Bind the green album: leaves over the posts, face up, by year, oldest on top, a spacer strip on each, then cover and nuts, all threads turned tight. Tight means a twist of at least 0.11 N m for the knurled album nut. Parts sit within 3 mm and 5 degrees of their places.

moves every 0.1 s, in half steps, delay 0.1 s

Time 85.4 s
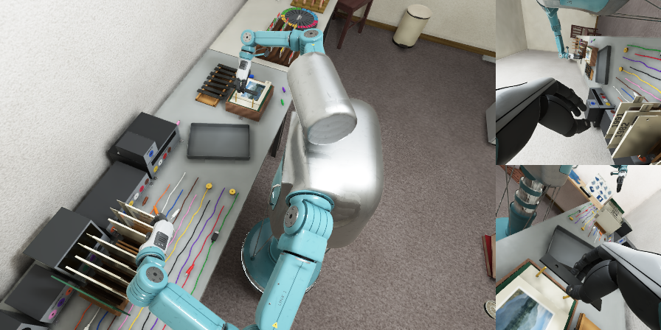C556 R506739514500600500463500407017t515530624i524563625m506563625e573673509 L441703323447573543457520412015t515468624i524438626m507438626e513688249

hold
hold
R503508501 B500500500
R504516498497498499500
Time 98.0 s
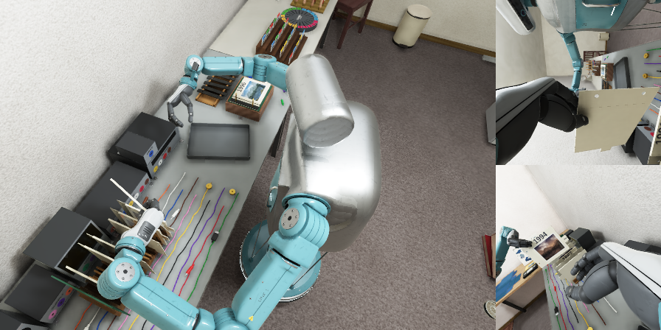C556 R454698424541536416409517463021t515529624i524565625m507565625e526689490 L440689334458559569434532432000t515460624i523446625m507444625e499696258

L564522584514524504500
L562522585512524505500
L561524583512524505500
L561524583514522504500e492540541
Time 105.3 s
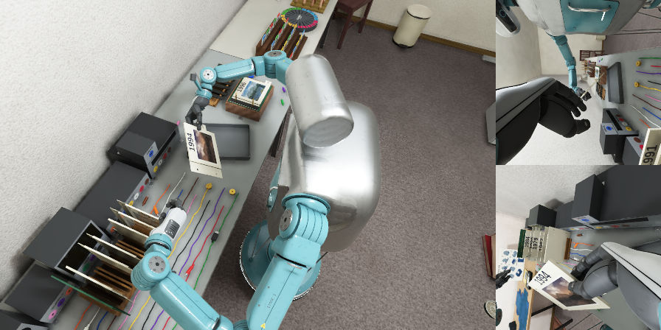C556 R462715430524504403436576488000t514538624i523553625m507554625e538689497 L449701335455565562439528426015t515468624i524438625m506438625e509697252

R506522533498516467500 L457508441484474495500
R506522533498516467500 L466506455486480496500
R506520533498516467500e508488507 L477504469492486498500
R506520533500516466500 L486502483495492498500
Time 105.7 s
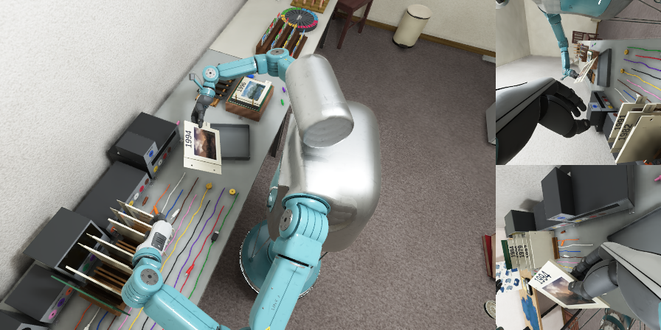C556 R463720437512499401456590493001t514538624i523553625m507554625e540688499 L441703323448572546453522414015t515468624i524438625m506438625e511690248

R505518531500518466500
R507520530498518467500
R508520532498516467500
R507520530498514467500
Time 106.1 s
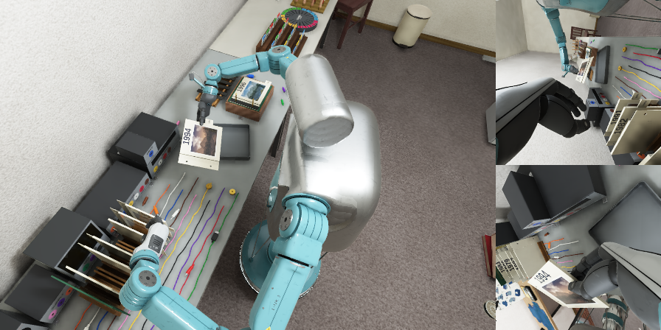C556 R464724443498496400479598497001t514538624i523553625m507554625e542686500 L439703322447573544456520413015t515468624i524438625m506438625e511689248

R505516527498514471500
R504512520499510478500
R503508514500508487500
R501504506500504491500
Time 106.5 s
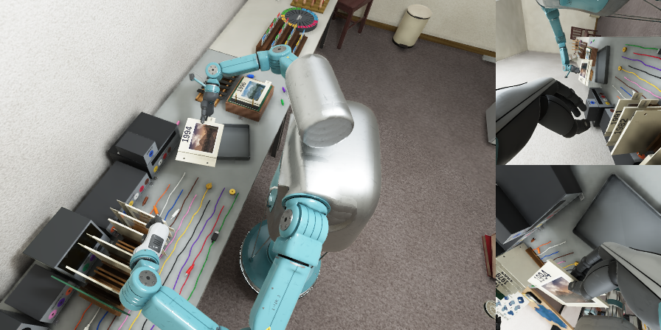C556 R465727449489497401498600497001t514538624i523553625m507554625e543686500 L439703322447573544456520413015t515468624i524438625m506438625e511689248

hold
hold
R500500500
B500495497
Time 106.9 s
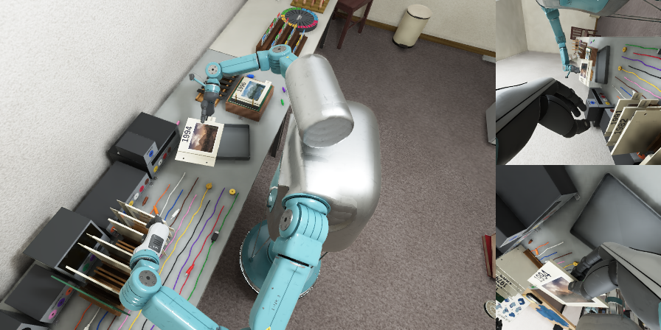C556 R465727449487497401501600497001t514538624i523553625m507554625e543685500 L439703322447573544456520413015t515468624i524438625m506438625e511689248

Rt503516494i499492497m499493496 B499485493
B498473488
B498462483
L502498504 B497454479
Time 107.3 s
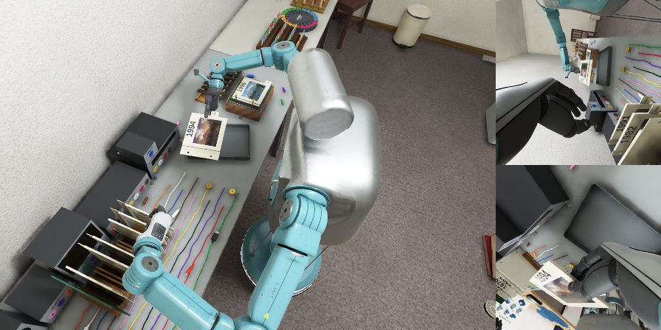C556 R470727460485497401500600497001t515538624i523553625m506554625e547685507 L440703333449573546453521414015t515468624i524438625m506438625e510689255

B496447476
B496441473
B495437471
B495436470
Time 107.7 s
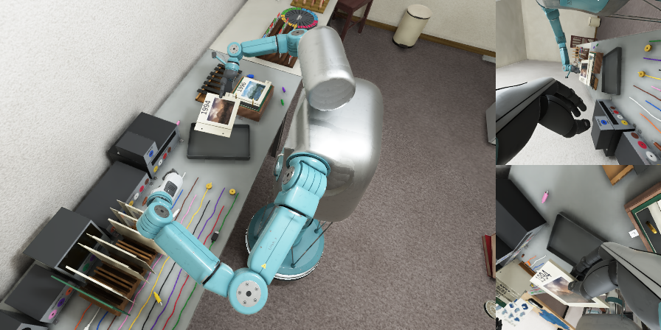C556 R484727491477497403500600497001t515538624i523553625m506554625e564685530 L445703367452573549447521418015t515468624i524438625m506438625e509689282

B495436470
B495437471
B495441473
B496446475
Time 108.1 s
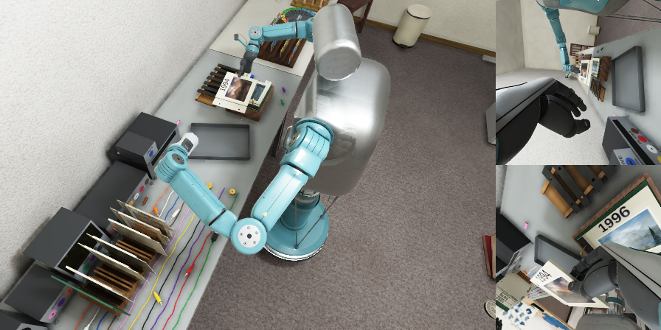C556 R504727526468497405500600497001t515538624i523553625m506554625e588685558 L454703406457573553439520423015t515468624i524438625m506438625e509689315

B497453478
B498462482
B498472487
B499482492
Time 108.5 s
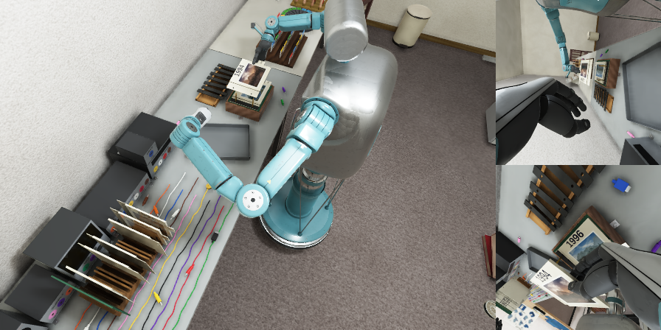C556 R520727549462497407499600497001t515538624i523553625m506554625e607685576 L462703432460573556435520427015t515468624i524438625m506438625e512689340

hold
hold
hold
hold
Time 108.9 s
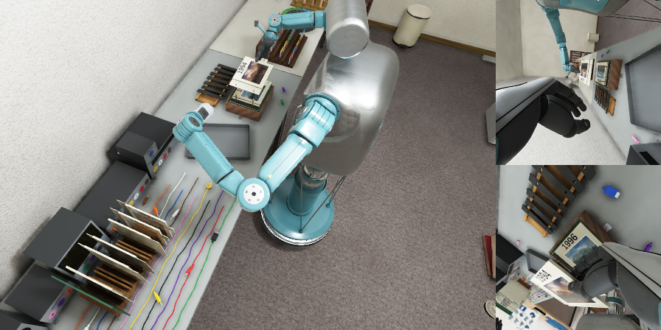C556 R522727551461497408500600497001t515538624i523553625m506554625e611685580 L463703435461573556434520428015t515468624i524438625m506438625e513689345

hold
hold
hold
R501508502
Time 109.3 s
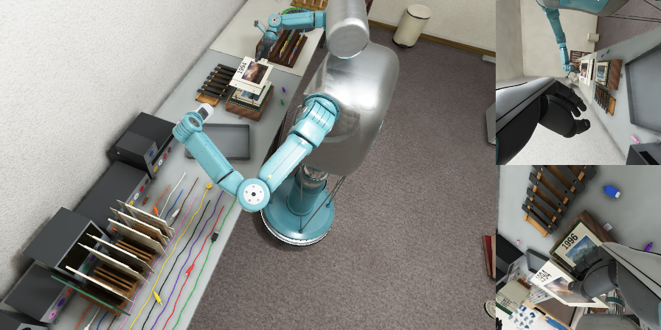C556 R522727551461497408499600497001t515538624i523553625m506554625e611685580 L463703435461573556434520428015t515468624i524438625m506438625e513689345

R501518506
R500532509499500498500
R501542511498500496500
R502548512
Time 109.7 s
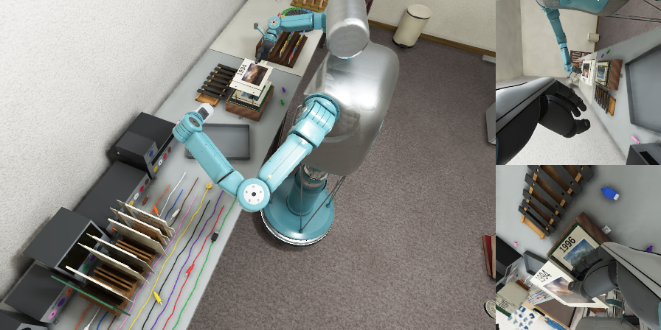C556 R523732553461497408500600497001t515538624i523553625m506554625e610687580 L464703435461573556434520428015t515468624i524438625m506438625e513689345

R502546512496500497500
R501536511
R499524507499502498500
R500512504
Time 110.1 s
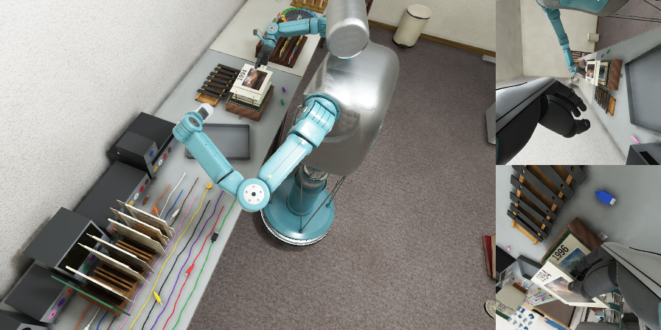C556 R523741555461496408502600495001t515538624i523553625m506554625e606692578 L464703435461573556434520428015t515468624i524438625m506438625e513689345

hold
hold
hold
hold
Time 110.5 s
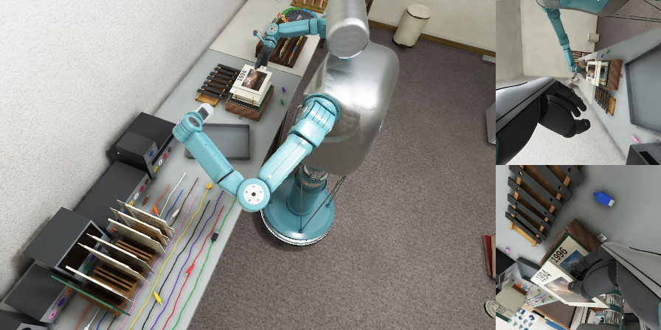C556 R523742556461496408502600495001t515538624i523553625m506554625e606692578 L464703435461573556434520428015t515468624i524438625m506438625e513689345

R500500500500498500500
hold
R500504500
R500508500498500501500
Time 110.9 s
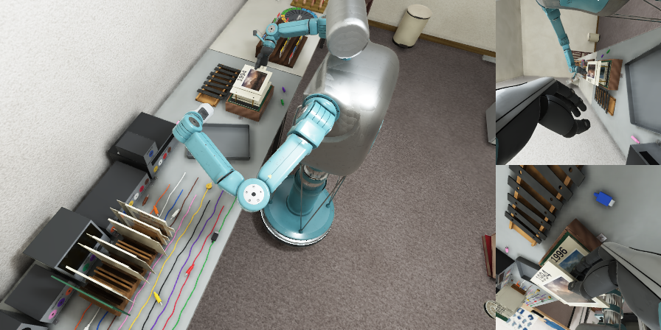C556 R523742556461496408502600495001t515538624i523553625m506554625e606692578 L464703435461573556434520428015t515468624i524438625m506438625e513689345

R500510500
R501512502
R498512501500498500500
R498510501500496500500
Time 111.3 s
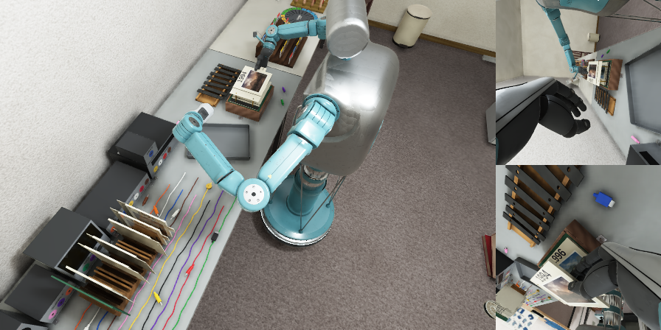C556 R523744556462496408502600494001t515538624i523553625m506554625e605694577 L464703435461573556434520428015t515468624i524438625m506438625e513689345

R500508500500502500500
R502508499500508500500
R502508499500502500500
R500508500500494500500
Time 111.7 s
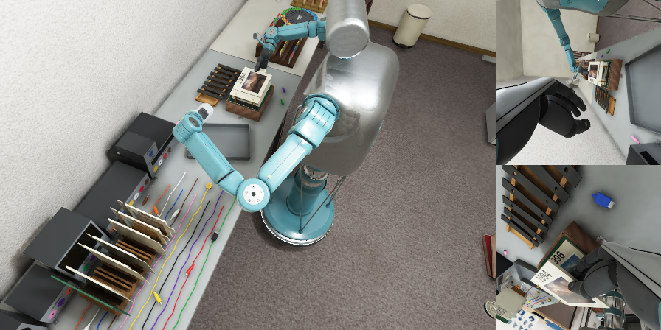C556 R523746556460496408502600494001t515538624i523553625m506554625e605694577 L464703435461573556434520428015t515468624i524438625m506438625e513689345

R498506501500496500500
R500506500
R502504499500502500500
hold
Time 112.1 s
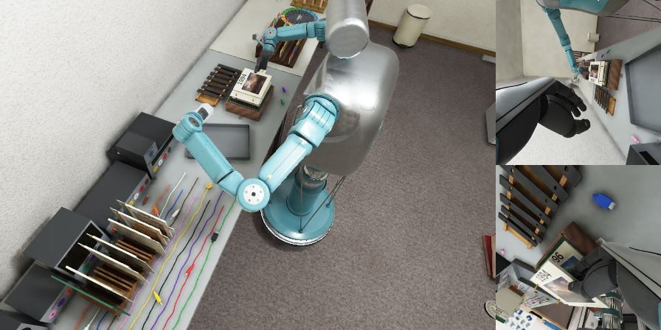C556 R523748556462496408502600495001t515538624i523553625m506554625e603695576 L464703435461573556434520428015t515468624i524438625m506438625e513689345

hold
R500500500505500497500
R500502500513500495500
R500502500522500490500t503516494m500494498
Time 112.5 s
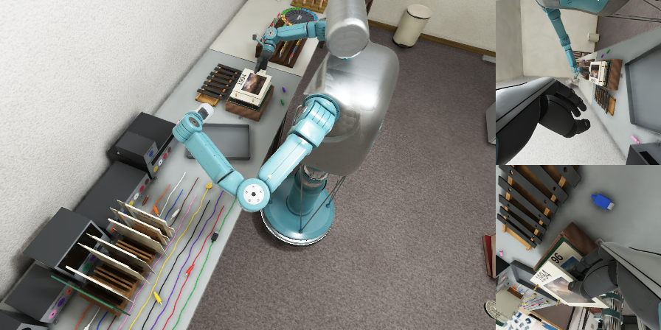C556 R523748556461499408504600498001t515538624i523553625m506554625e604695576 L464703435461573556434520428015t515468624i524438625m506438625e513689345

R500506500529500487500
R500506500532500487500e502466512
R500506500532500487500
R499504498534500486500
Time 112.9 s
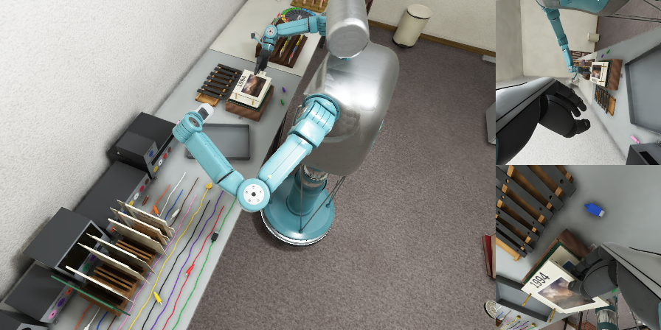C556 R523750556463522410512598519001t515538624i524553625m507555626e605690578 L464703435461573556434520428015t515468624i524438625m506438625e513689345

R499506498534500486500
R499506498532500487500i498491496m499492496
R499504498531500486500
R499504498526500488500
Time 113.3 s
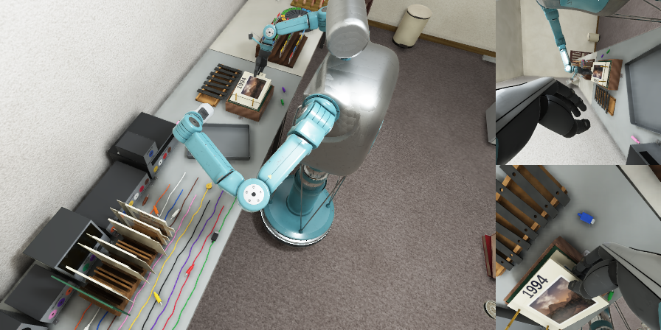C556 R523752556466546418521589541000t515539623i524554626m507555626e604684580 L464703435461573556434520428015t515468624i524438625m506438625e513689345

R499504498519500492500t502511496i498493497m499493497
R500502500512500496500t501503499i499497499m500498499
Rt500499500i500499500m500500499
Rt500498500i500500499m500501499
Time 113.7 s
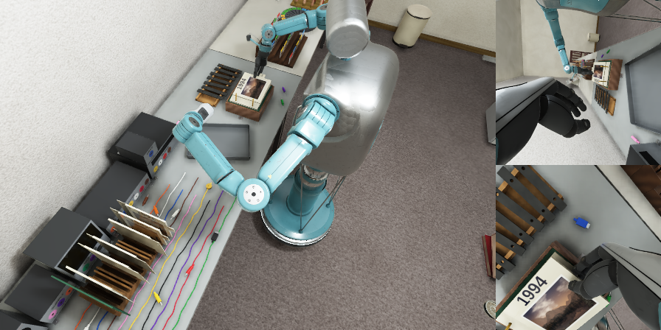C556 R523753556468557424526582551002t515539623i524555626m507556627e601682580 L464703435461573556434520428015t515468624i524438625m506438625e513689345

Rt500498500i500501499m500501499
Rt500498500i500502499m500502500
Rt500496500i500504500m500504500
Rt500496500
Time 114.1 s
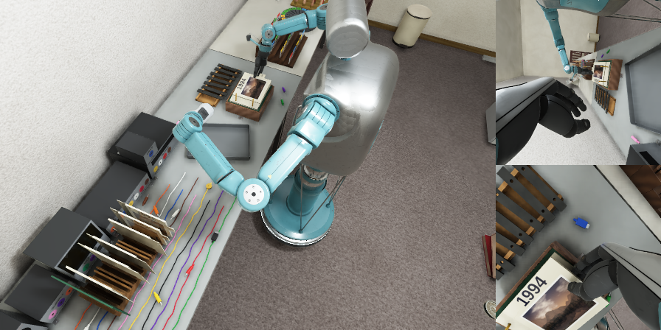C556 R523753556468557424526582551006t515536623i524557625m507558626e601682580 L464703435461573556434520428015t515468624i524438625m506438625e513689345

Rt500498500m500502500
Rt500501500
Ri500499500
R503500505
R504500512
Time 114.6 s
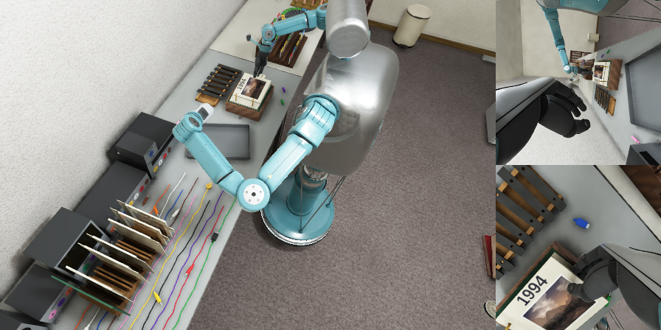C556 R523753556468557424526582551011t515535623i524560626m507561626e601682580 L464703435461573556434520428015t515468624i524438625m506438625e513689345

R508500519
R511500524
R512500526
R512500526i499501500m500501500
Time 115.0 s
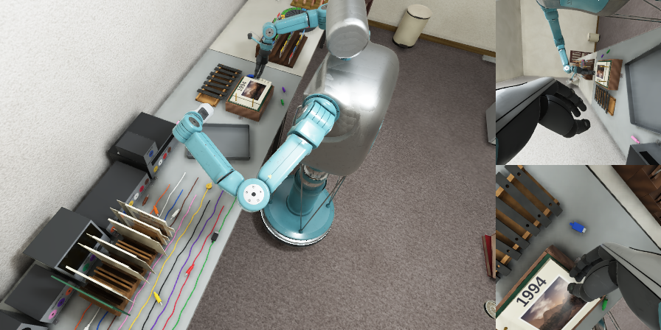C556 R525753560468557424526582551010t515535623i524559626m507561626e603682580 L464703435461573556434520428015t515468624i524438625m506438625e513689345

R512500526t500499501
R509500525t500498501i500501500m499500500
R508496523
R507492517m499499499
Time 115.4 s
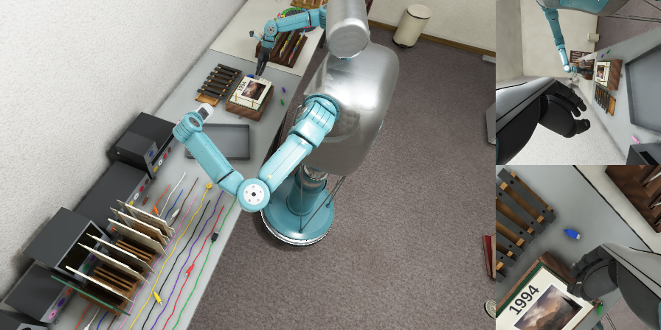C556 R527753565468557424526582551012t515534624i524560626m507562626e605682580 L464703435461573556434520428015t515468624i524438625m506438625e513689345

R506488511
R502488504
hold
hold
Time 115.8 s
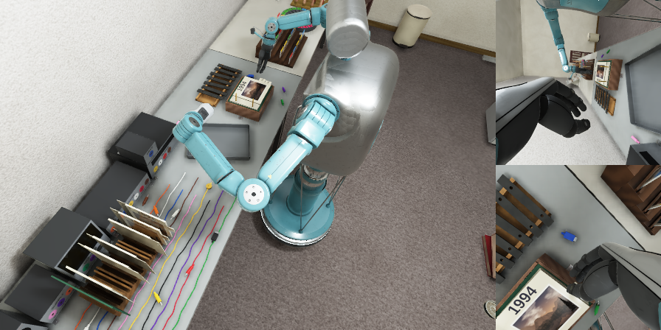C556 R528751567468557424526582551012t515533624i524560626m506561625e606681581 L464703435461573556434520428015t515468624i524438625m506438625e513689345

R500500500
hold
R500498500t500497500i500503500m500502500
R498496501501498502500t500492500i500508500m500508500
R499494503502494504500
R497492504503486505500
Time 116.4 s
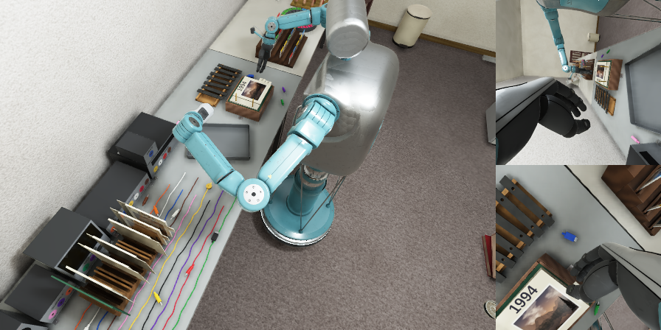C556 R528750567469557424525582552021t515529624i524565626m506565625e606681581 L464703435461573556434520428015t515468624i524438625m506438625e513689345

R495490507507480508500
R493494508508474511500
R494496510509470513500e496494500
R492498511510466515500e493494499
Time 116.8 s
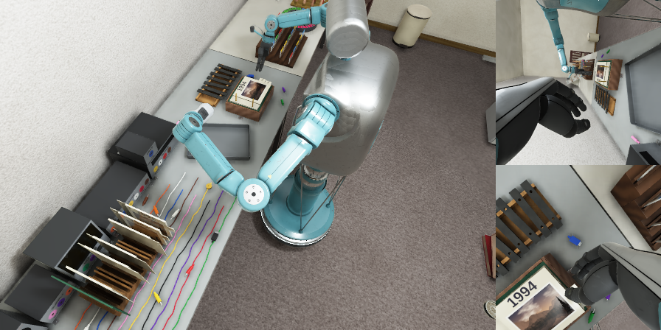C556 R527749569477559423510580559028t515526624i524568626m506569625e606680581 L464703435461573556434520428015t515468624i524438625m506438625e513689345

R491500509510466515500
R493502508512466514500
R492500511512466514500
R492500511510466515500
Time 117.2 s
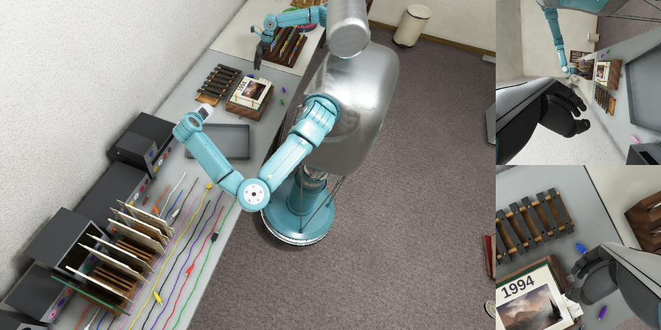C556 R526749571490564424486575565028t515525624i524568626m506569625e605680581 L464703435461573556434520428015t515468624i524438625m506438625e513689345

R493500508510466515500
R493500508510466515500
R491500509510466515500
R493500508510468515500
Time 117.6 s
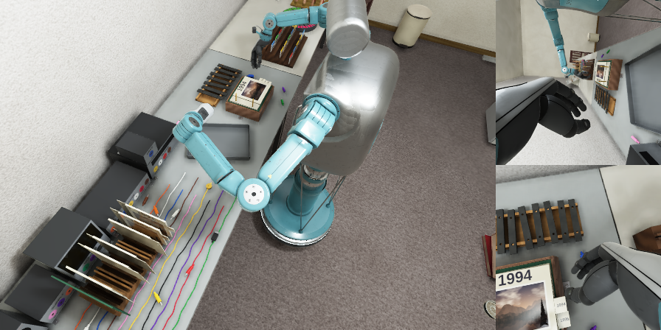C556 R525749573502569428462567563028t515525624i524568626m506569625e604681580 L464703435461573556434520428015t515468624i524438625m506438625e513689345

R494500510510468515500
R494500510511466517500
R493500508511466517500
R495500507512466514500
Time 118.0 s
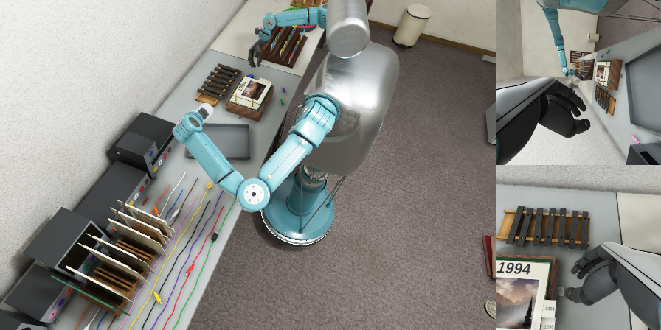C556 R524749576511576436439556556028t515525624i524568626m506569625e603682580 L464703435461573556434520428015t515468624i524438625m506438625e513689345

R493500508512466514500
R493500508510466515500
R493500508510466515500e496498500
R495500507510466515500
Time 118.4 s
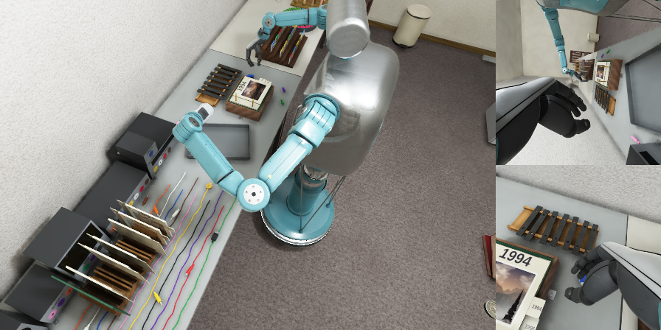C556 R522750578517582446421545543028t515525624i524568626m506569625e603683580 L464703435461573556434520428015t515468624i524438625m506438625e513689345

R495498507510466515500
R495500507510466515500
R495500507510466515500
R495500507510466515500
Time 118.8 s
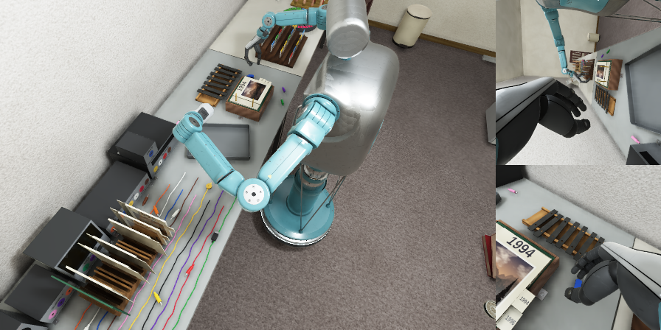C556 R521750580520588457409533524028t515525624i524568626m506569625e602683580 L464703435461573556434520428015t515468624i524438625m506438625e513689345

R496502509512468514500
R495500507512468514500
R495500507510466515500
R498500508510466515500
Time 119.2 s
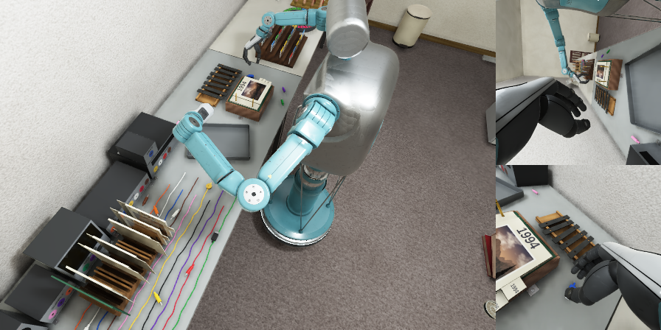C556 R520750582519593470402521503028t515525624i524568626m506569625e602684579 L464703435461573556434520428015t515468624i524438625m506438625e513689345

R498502508510466515500
R496500509510466515500
R495500507510466515500
R497502506512466514500
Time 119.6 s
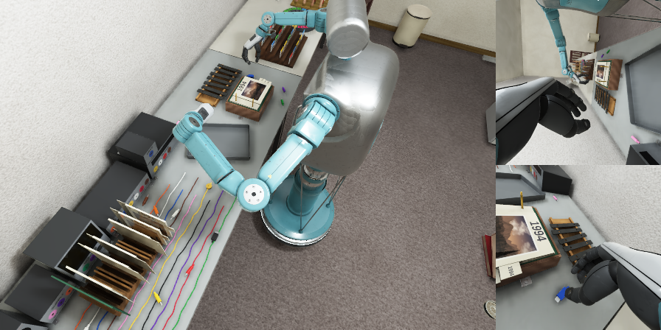C556 R519750584515597482403511479028t515525624i524568626m506569625e601686579 L464703435461573556434520428015t515468624i524438625m506438625e513689345

R498502508512466514500
R498500508510466515500e493500499
R498502508510466515500
R498500508509470513500
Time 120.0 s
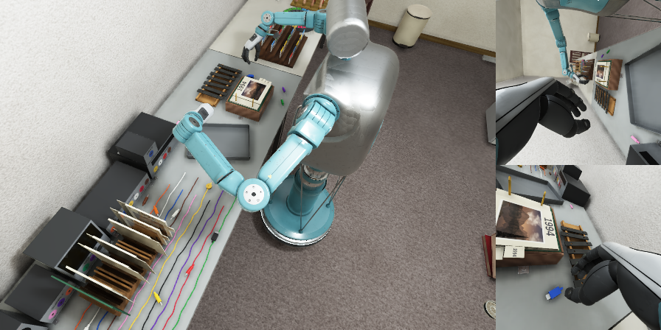C556 R519751586507599493410503456028t515525624i524568626m506569625e600687578 L464703435461573556434520428015t515468624i524438625m506438625e513689345

R499500507508474511500
R497500504507482508500
R499502503505488504500
hold
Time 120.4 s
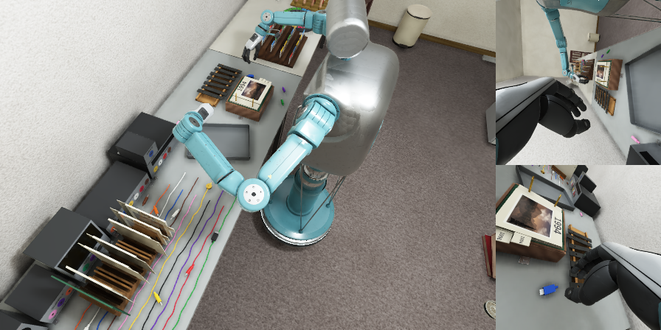C556 R518751588501600499419500442028t515525624i524568626m506569625e599688578 L464703435461573556434520428015t515468624i524438625m506438625e513689345

hold
R500500500500500500500
hold
B500500501
B500499507
B499496520
